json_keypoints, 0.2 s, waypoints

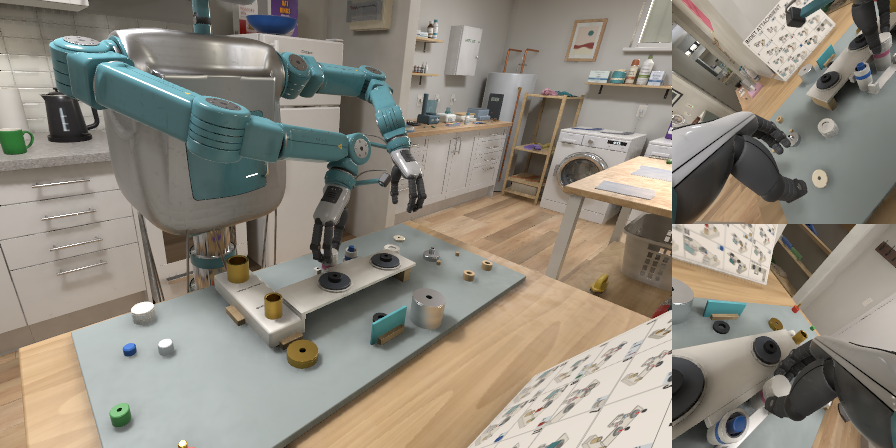R 426 44 86, 2 -2 -100, 31 -95 3, 29, tips 15 23 125, 24 66 126, 6 68 126. L 397 342 122, 2 0 -100, -97 26 -2, 52, tips 15 -13 124, 24 -80 125, 6 -80 126. Base. Camera 898 -439 436, -63 67 -39, 71 70 5
{"right": {"points": [423.9, 46.6, 206.3, 418.2, 67.2, 85.7, 433.4, 20.8, 87.0], "thumb": [15.1, 23.3, 124.6], "index": [24.1, 66.1, 125.7], "middle": [6.3, 68.1, 125.6]}, "left": {"points": [394.9, 342.7, 241.9, 362.2, 351.5, 121.3, 431.6, 333.0, 122.6], "thumb": [15.4, -13.3, 124.5], "index": [24.1, -80.0, 125.4], "middle": [6.4, -80.2, 125.8]}, "base": [0.0, 0.0, 0.000]}

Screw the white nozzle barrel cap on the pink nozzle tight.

{"right": {"points": [423.3, 47.9, 207.0, 422.1, 61.8, 86.6, 427.2, 27.5, 87.5], "thumb": [16.5, 40.3, 120.3], "index": [22.8, 57.8, 123.5], "middle": [5.8, 60.3, 122.7]}, "left": {"points": [393.7, 342.3, 242.0, 361.1, 351.5, 121.2, 431.6, 332.3, 122.9], "thumb": [15.5, -13.4, 124.5], "index": [24.0, -80.1, 125.4], "middle": [6.3, -80.2, 125.7]}, "base": [-0.1, 0.3, 0.000]}
